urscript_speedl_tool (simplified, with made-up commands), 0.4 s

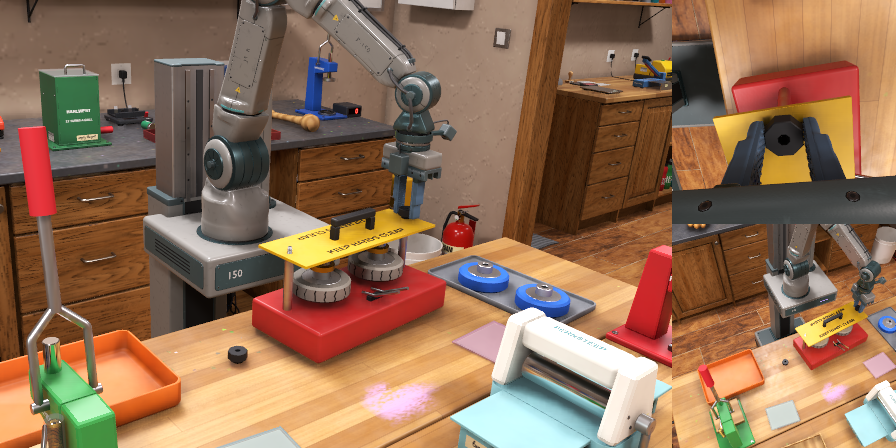R 163 419 1300, 1 100 1, 66 0 -75, 31. Base. Camera 599, 2 33 94, 100 -7 0

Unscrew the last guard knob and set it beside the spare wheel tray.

speedl(in_tool([0.002, 0.001, 0.000, -0.01, -0.01, -2.03]), a=5)
rq_move(255)
set_base([0.000, 0.000, 0.000])
